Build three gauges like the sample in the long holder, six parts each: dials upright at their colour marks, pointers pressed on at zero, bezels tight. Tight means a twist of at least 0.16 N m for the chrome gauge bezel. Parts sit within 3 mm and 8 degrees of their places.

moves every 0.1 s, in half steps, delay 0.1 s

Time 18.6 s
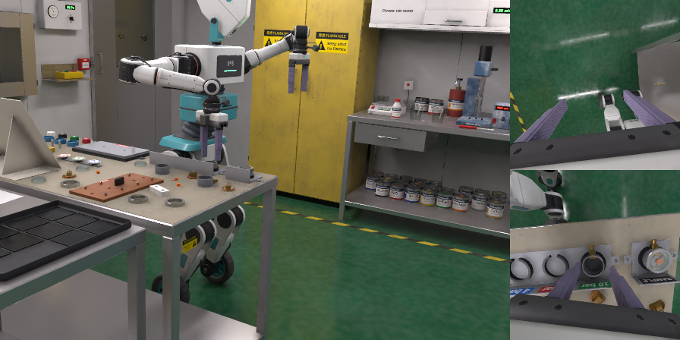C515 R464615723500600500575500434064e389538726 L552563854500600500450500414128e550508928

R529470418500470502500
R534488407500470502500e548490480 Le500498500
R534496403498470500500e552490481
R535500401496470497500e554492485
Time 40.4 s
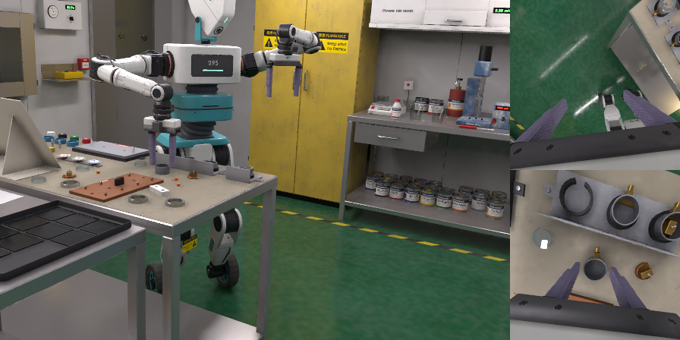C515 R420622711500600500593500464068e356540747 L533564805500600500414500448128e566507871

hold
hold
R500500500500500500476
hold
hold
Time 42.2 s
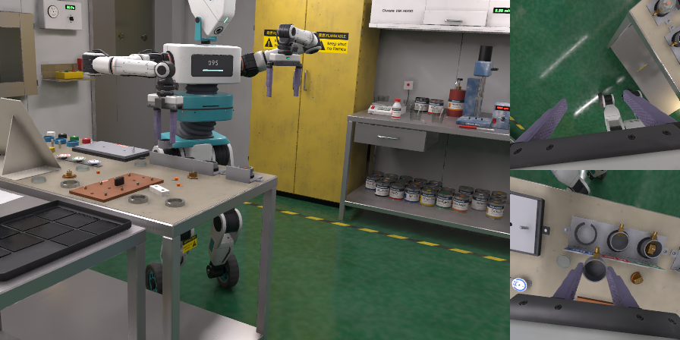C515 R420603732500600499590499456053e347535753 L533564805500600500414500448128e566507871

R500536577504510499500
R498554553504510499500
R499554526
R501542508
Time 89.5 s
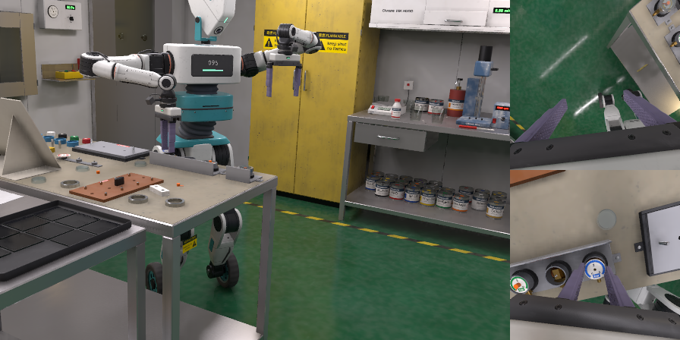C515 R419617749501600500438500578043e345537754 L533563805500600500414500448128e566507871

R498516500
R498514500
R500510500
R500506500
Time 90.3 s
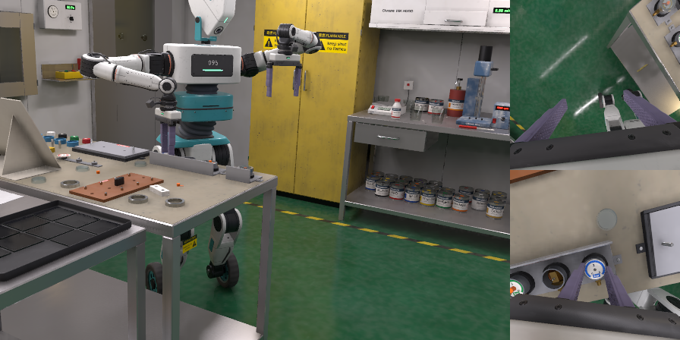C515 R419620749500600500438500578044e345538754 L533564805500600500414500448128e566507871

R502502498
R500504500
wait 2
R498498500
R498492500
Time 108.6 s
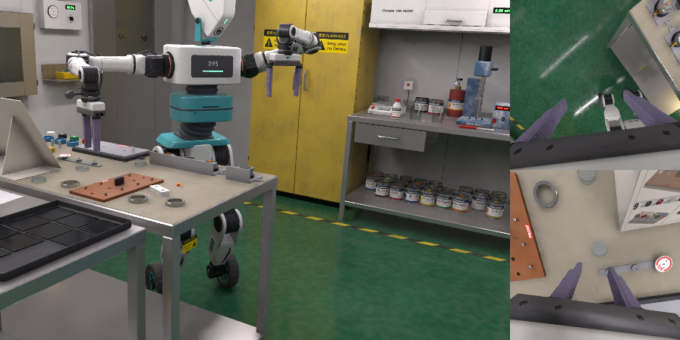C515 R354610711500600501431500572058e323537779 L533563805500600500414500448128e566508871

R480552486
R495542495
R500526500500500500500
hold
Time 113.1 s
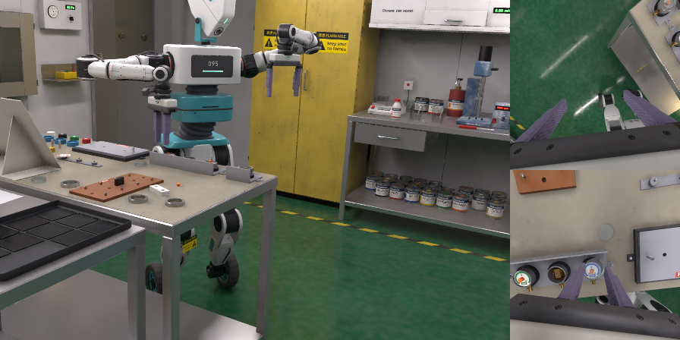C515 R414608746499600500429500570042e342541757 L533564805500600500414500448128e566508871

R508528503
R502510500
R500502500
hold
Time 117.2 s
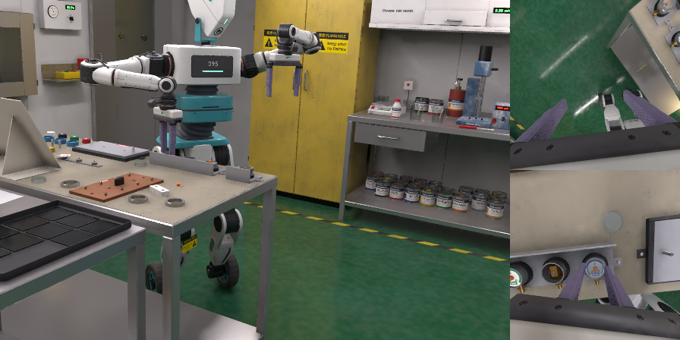C515 R419619749500600501428499570042e344544755 L532563805500600500414500448128e566508871

R500502500500500500509
hold
hold
R500496500
R496478501
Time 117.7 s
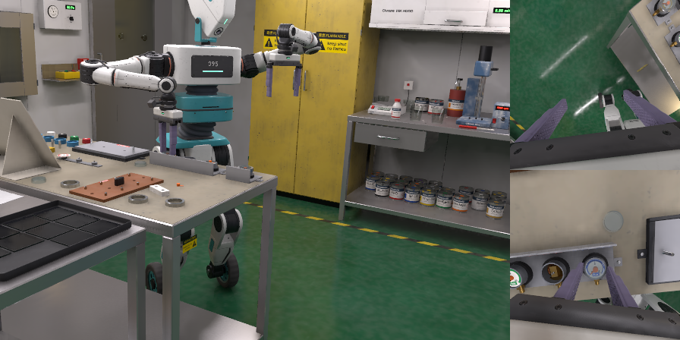C515 R419619749500600501428500570051e344544755 L533563805500600500414500448128e566508871

R488460500500502500508
R456454498
R421460496500502500500
R401476496500502500500
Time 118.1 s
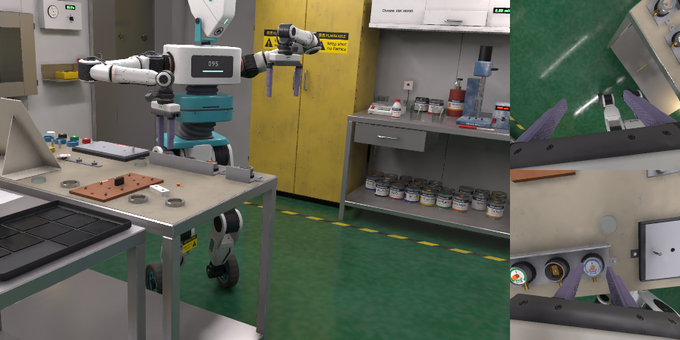C515 R415612749500600501429500570051e340541758 L533564805500600500414500448128e566508871

R395492497500502502500
R393498495500504502500
R393500495
R393500496e456488598
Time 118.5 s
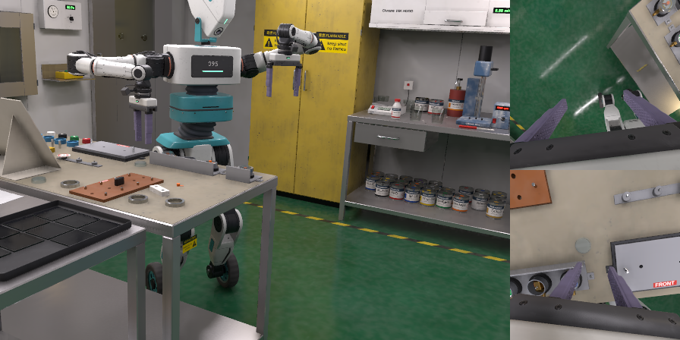C515 R392609748500600500431500572059e323537778 L533563805500600500414500448128e566508871

R391500496500502502500e466494593
R393500495500504502500
R393502495
R393502495500502502500
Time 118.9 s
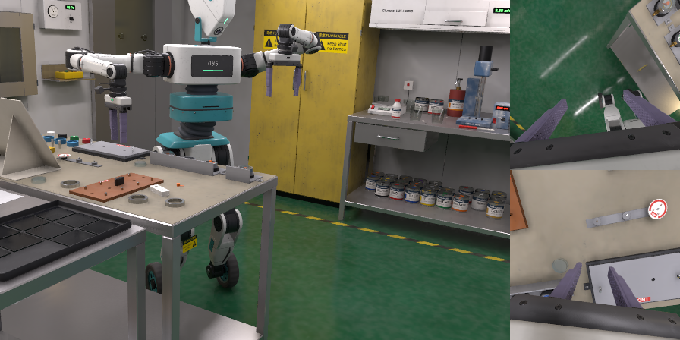C515 R368609747500600500432500573059e315534800 L532563805500600500414500448128e566508871

R391500496500504502500e492496564
R393500496
R393500495
R393504495500502502500
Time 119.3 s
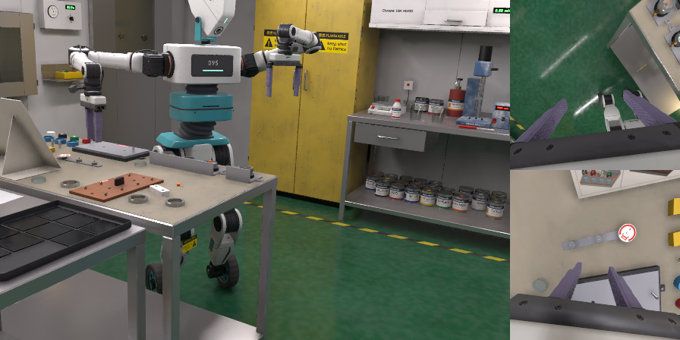C515 R348609746500600500433500575059e314533814 L532563805500600500414500448128e566507871

R395510495500504502500e500506520
R409530497
R431548497
R462550497500502502500
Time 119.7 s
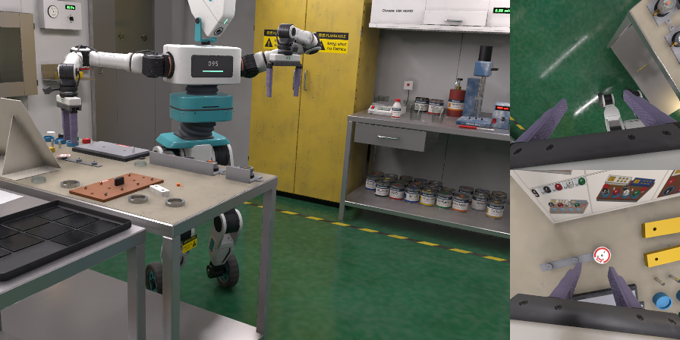C515 R323612745501600501435500576059e314533818 L533564805500600500414500448128e566508871

R488542498
R500526500
R500510500
R500502500
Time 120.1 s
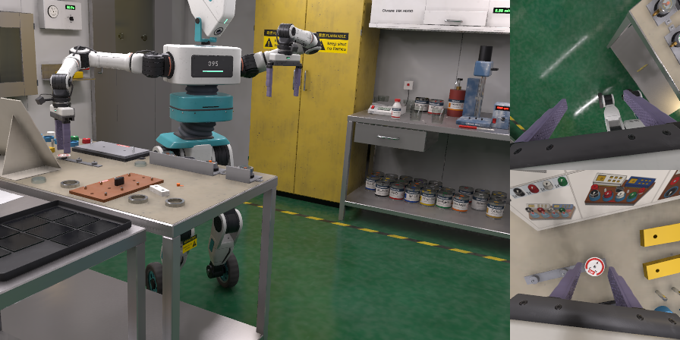C515 R318621745500600501435500576059e313534817 L533563805500600500414500448128e566508871

hold
hold
R500512500
R498522500
R498518500
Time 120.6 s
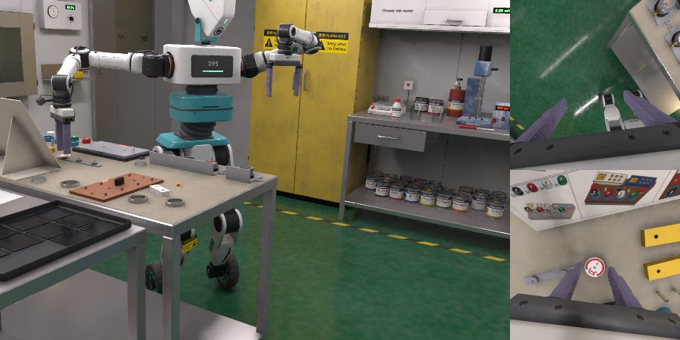C515 R318621744500600500435500576059e313534816 L533563805500600500414500448128e566508871

R500510500
hold
hold
R500500500500500500479
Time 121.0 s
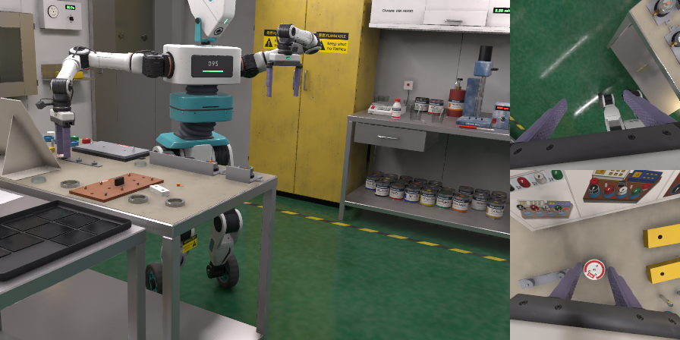C515 R317625745500600500435499576059e313534816 L532563805500600500414500448128e566508871

hold
hold
hold
hold
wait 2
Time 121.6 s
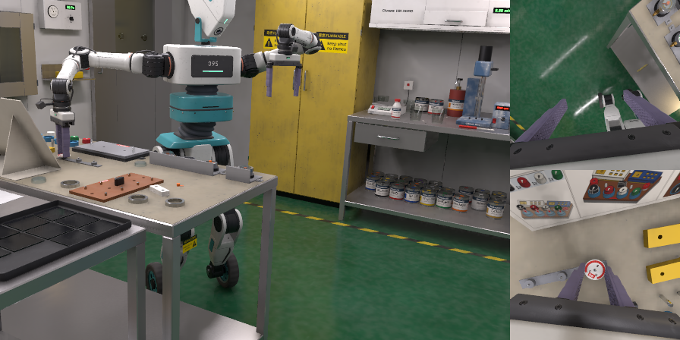C515 R317625745500600500435499576044e313534816 L533563805500600500414500448128e566508871

R502500498500500500493
R502500498500500500504
R500500500
hold
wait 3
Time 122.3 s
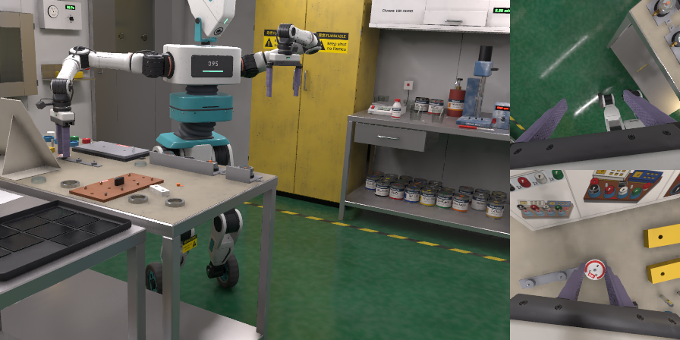C515 R318625744500600500435499576043e313534816 L533563805500600500414500448128e566508871

R500478500e500502512
R504454501500498500500e500502512
R520434500500494500500e500496510
R541428497500490500500
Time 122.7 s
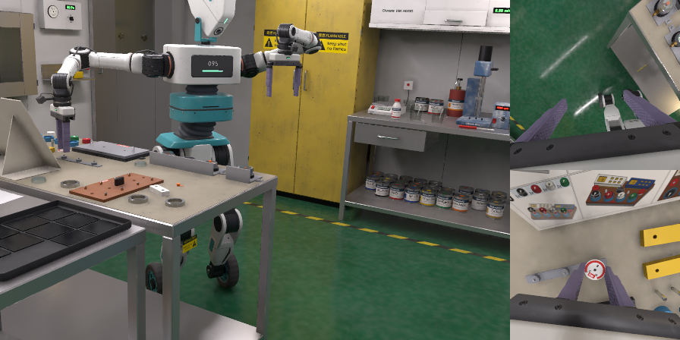C515 R318618744500600500435500576044e313534817 L532563805500600500414500448128e566508871

R570448495500486500500
R594474495502482498500
R605490493502482498500e501504464
R607498493500482498500e502508458
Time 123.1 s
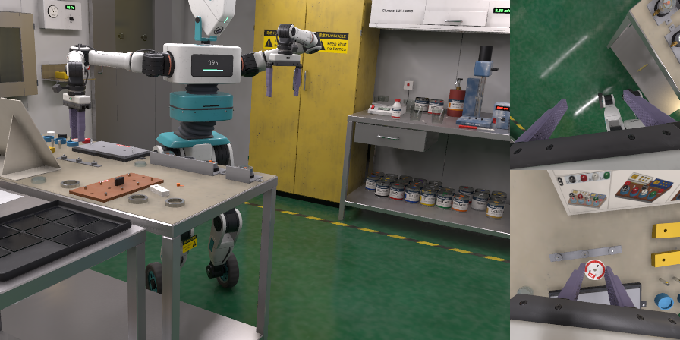C515 R332609744499600500427500569044e314532816 L533564805500600500414500448128e566507871

R607500493500482500500e504508448
R607500493500482500500e508504436
R607502493500482498500e510506433
R607500493500482498500e516508426
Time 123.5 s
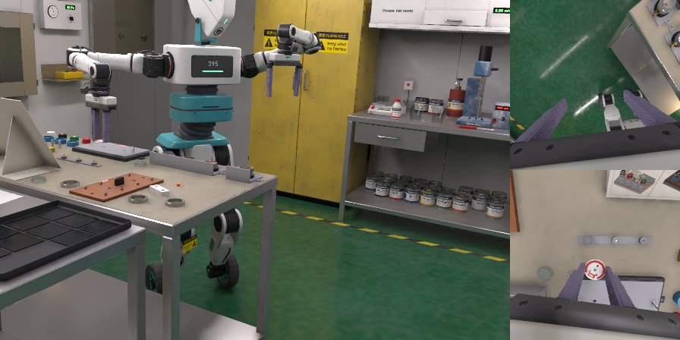C515 R359608742499600500418499557044e314534804 L533563805500600500414500448128e566508871

R607500493500482498500e523512417
R607500491500482498500
R607500493500482498500
R607500493500484498500
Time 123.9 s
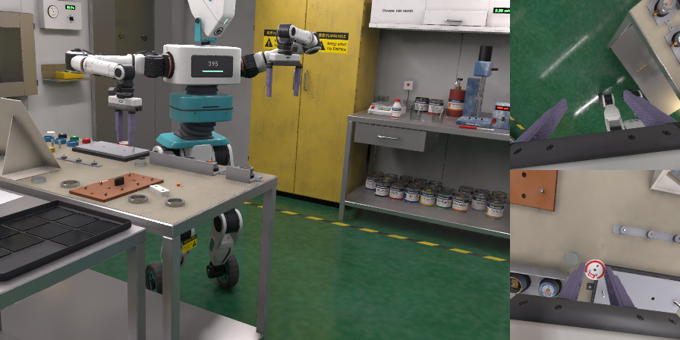C515 R379608741499600500411499546044e320536786 L532563805500600500414500448128e566508871

R607500493500484500500
R605500493500482500500
R607500493500482498500
R607502493500482498500e581510423
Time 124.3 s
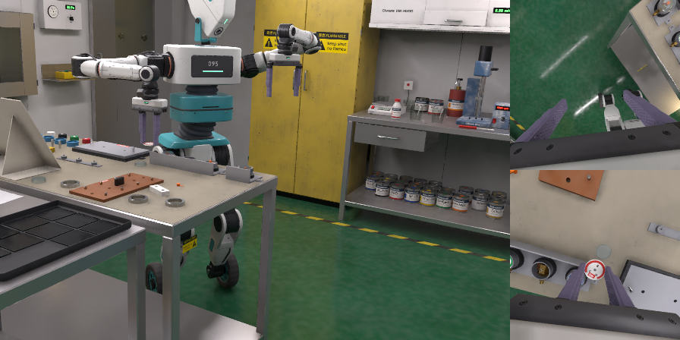C515 R406608739499600501406499533044e333539765 L533564805500600500414500448128e566508871

R607502493498482498500e588506431
R605502493498482498500e592508440
R603512495500482500500e591508448
R594524495500484498500
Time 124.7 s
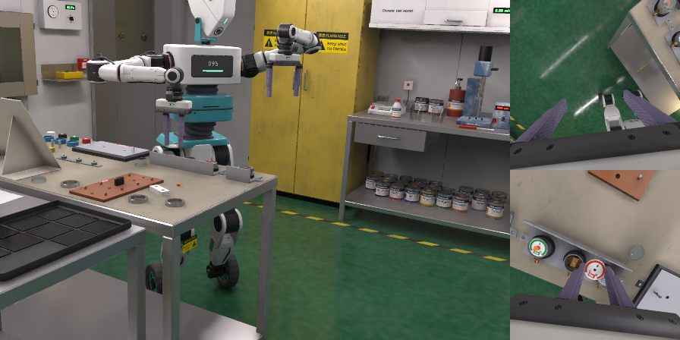C515 R429609738499600501402499520044e352542749 L533563805500600500414500448128e566508871

R564534496498488498500
R529538497498492498500
R508528499
R500512500
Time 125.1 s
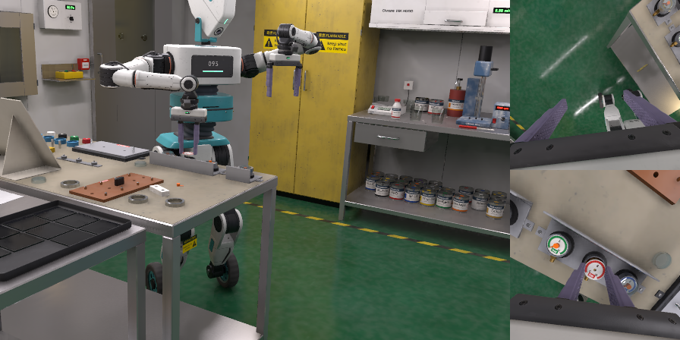C515 R441616737499600500401499511044e366545743 L533563805500600500414500448128e566508871

R498502500500500500500
hold
R500500500
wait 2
R500506500
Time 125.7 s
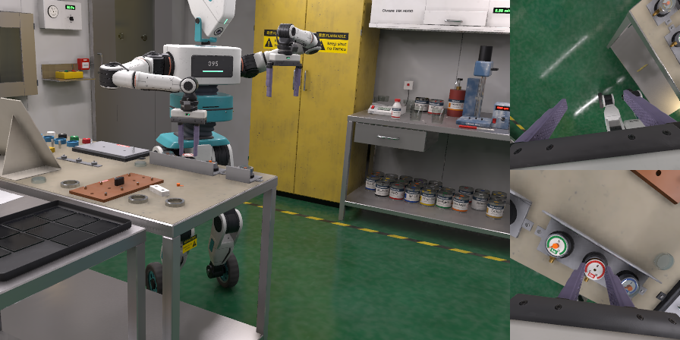C515 R441617737500600500401500511044e366545743 L533563805500600500414500448128e566508871

R500510500
R502512500
R502512500
R500510500
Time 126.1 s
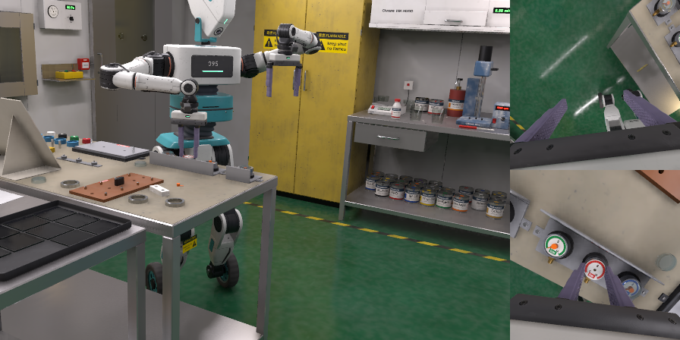C515 R441619737500600500401500511044e366546743 L533563805500600500414500448128e566508871

hold
R498504500
hold
hold
R498502500
hold
hold
R498504500
hold
hold
R498502500
hold
hold
R498504500
hold
hold
R496502499
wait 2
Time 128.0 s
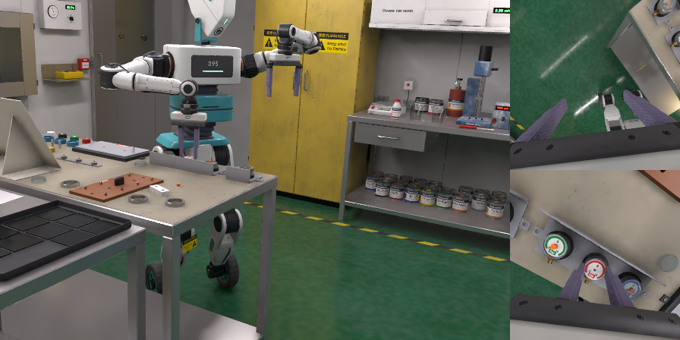C515 R441620737500600500401500511044e366546743 L533563805500600500414500448128e566508871

R500502500
R500504500
hold
hold
R500504500500500500510
R500504500500500500508
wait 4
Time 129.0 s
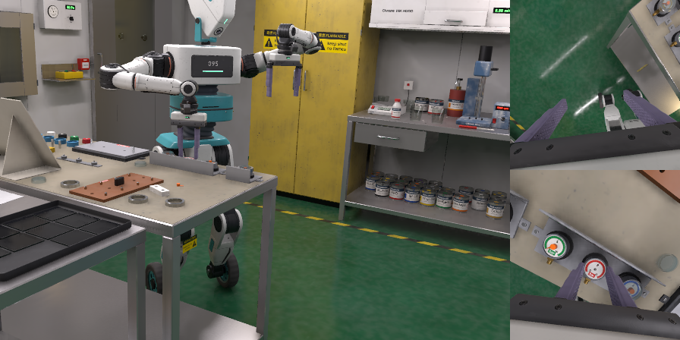C515 R441620737500600500401500511051e366547743 L533563805500600500414500448128e566508871

hold
hold
R498490500500498500500
R498474500500496500500
R500456500500490502500
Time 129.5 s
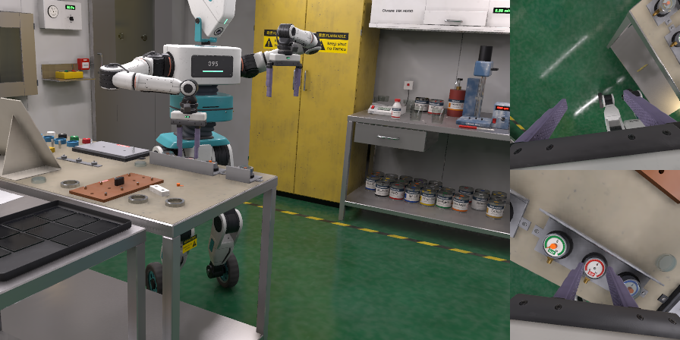C515 R441618737500600500401500510052e366546743 L533564805500600500414500448128e566508871

R500450500499482504500
R492460497500484502500
R486478497500490502500
R490490498
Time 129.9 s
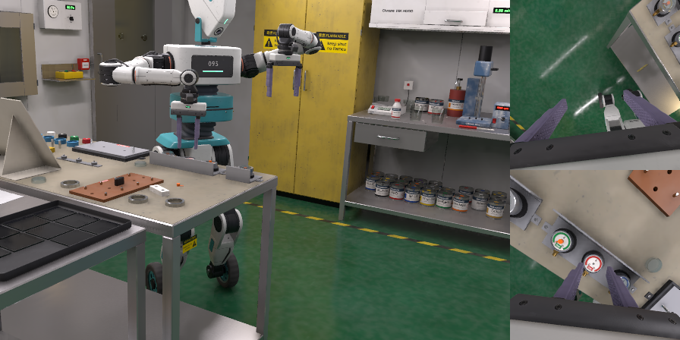C515 R439609736498600499400498500052e366543743 L533564805500600500414500448128e566508871

hold
hold
hold
B500500501
B500500508
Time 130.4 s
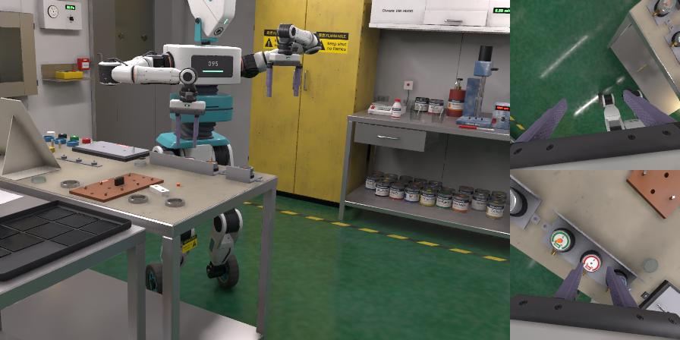C515 R439609736497600499400497499052e365542743 L533563805500600500414500448128e566508871

B500500520
B500500535
R502500500 L502500502 B500500548
B500500558
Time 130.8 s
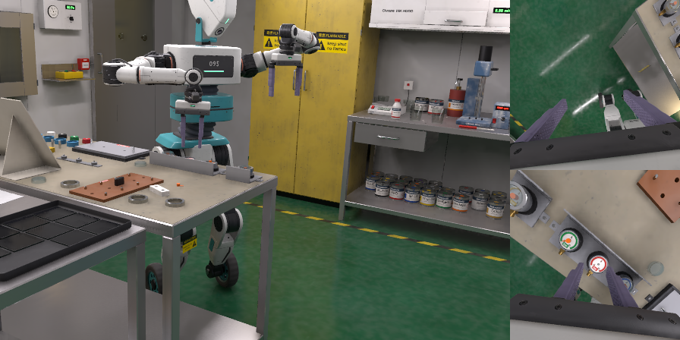C515 R446609737498600499400498493052e372542739 L535563810500600500417500443128e565508879

R502500500 B500500566
B500500570
B500500571
L500500502 B500500570
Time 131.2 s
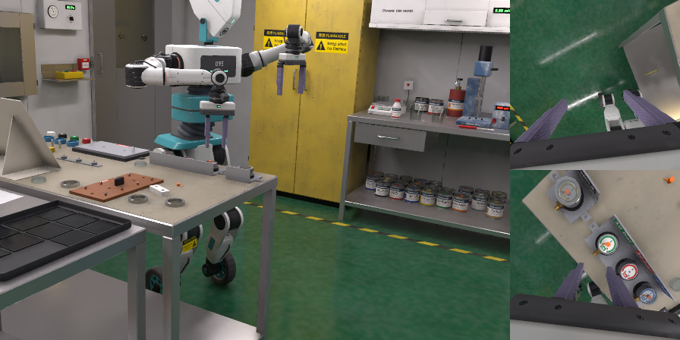C515 R470609741498600499404497474052e397542729 L543563831500600500430500429128e558508903

B500500565
L500500500 B500500557
B500500546
B500500533
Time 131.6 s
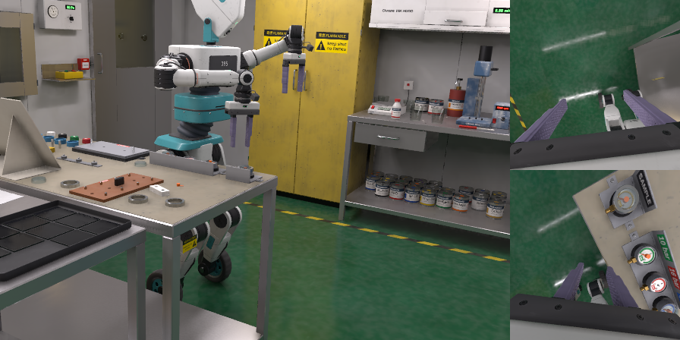C515 R492609750498600498411497455052e423542724 L546563853500600500446500416128e547508927

L500500498 B500500519
R498500498
hold
R498500500 L498500498
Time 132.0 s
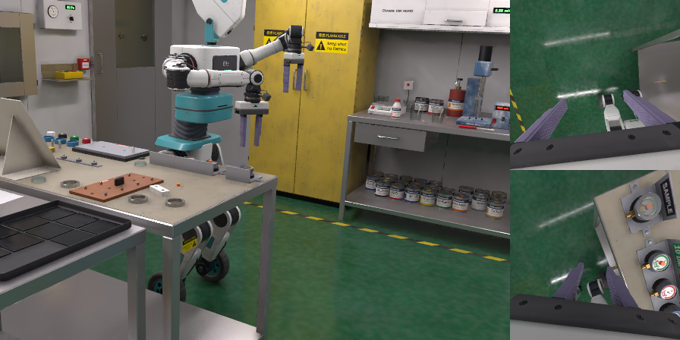C515 R500609754498600498414497449052e432542723 L547563860500600500452500413128e542508934

hold
hold
hold
B503500500
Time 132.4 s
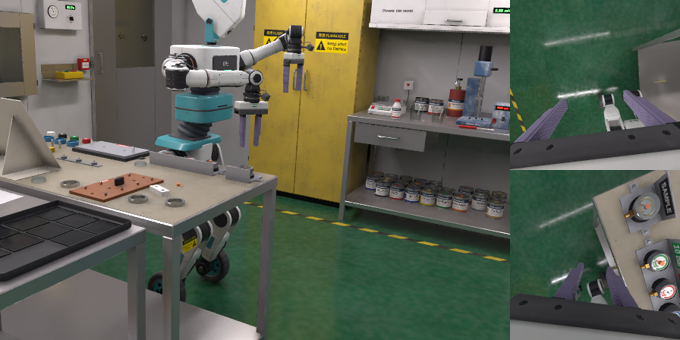C515 R499609754498600498414497449052e432542723 L546563860500600500451500413128e542508934

B509500500
B517500500
B524500501
B531500501
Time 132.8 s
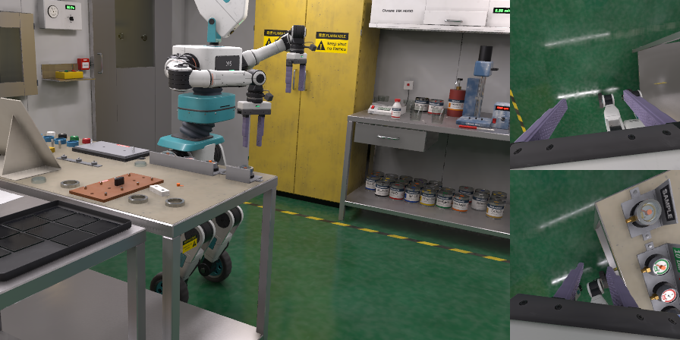C515 R503609751498600498414498449052e435542721 L551563857500600500451500413128e546508932

B538500501
B544500500
B550500501
B555500501
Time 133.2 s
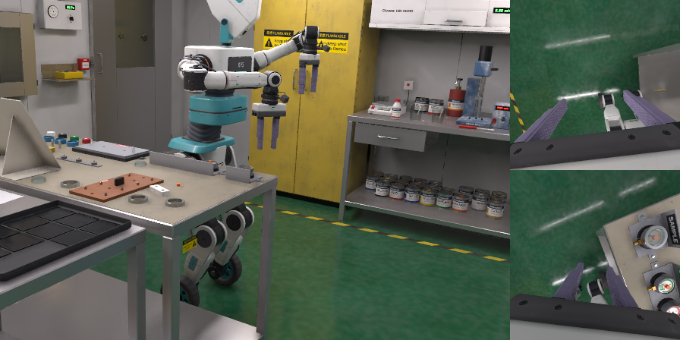C515 R519609743498600498414497449052e449542714 L566563849500600500451500413128e559508924

B559500501
B562500501
B566500501
B569500501
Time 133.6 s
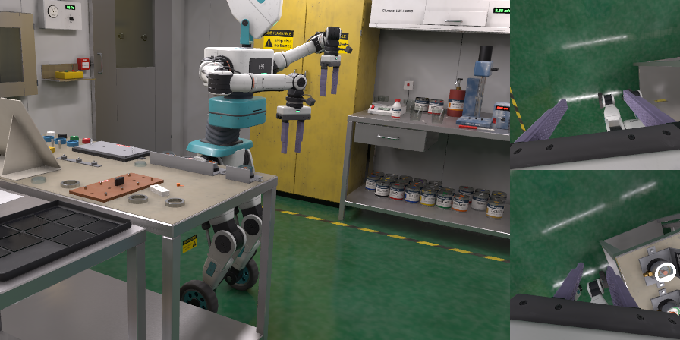C515 R542609730498600498414497449052e472542701 L589563836500600500452500412128e582508912

B570500502
B570500502
B571500501
B570500501
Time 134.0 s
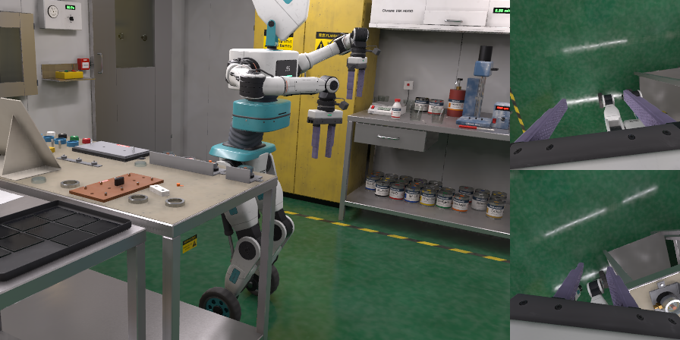C515 R570609715498600498414497449052e500542686 L616563822500600500452500412128e608508898

B568500501
B566500502
B563501501
B559501501
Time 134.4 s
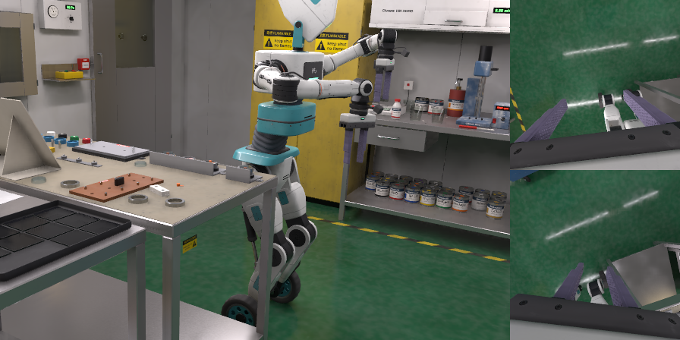C515 R594609703498600498414497448052e527542672 L640563810500600500453500412128e635508884

B554500501
B549500501
B543500501
B537500501
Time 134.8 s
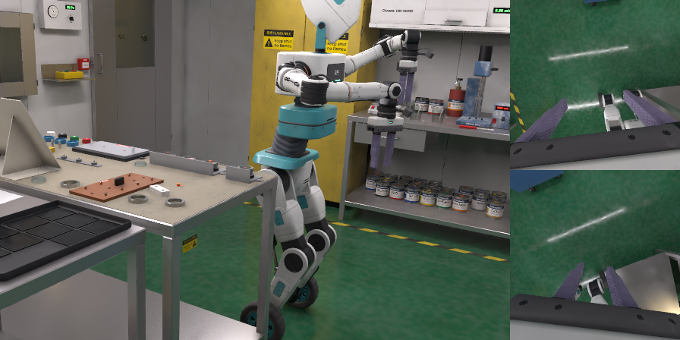C515 R618609691498600498415497448052e549542660 L663564797500600500453500412128e656508873

B531500501
B524500500
B516500500
B509500500
